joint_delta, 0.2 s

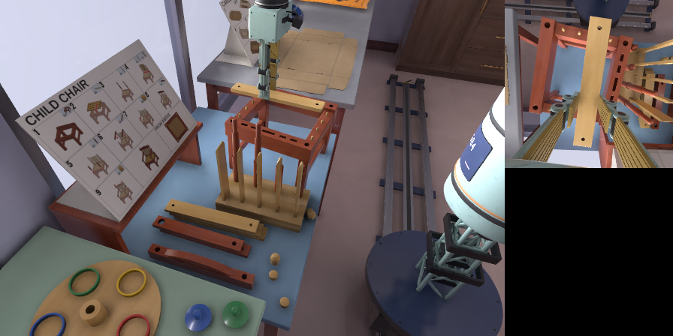R joints 6 43 114 2 23 -4, 724 -70 319, -1 1 -100, 7 100 1, 45. Torso joints 226. Base. Camera 479 778 819, 24 -68 -70, -94 -33 0

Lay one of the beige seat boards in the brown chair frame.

R538519500478476495490
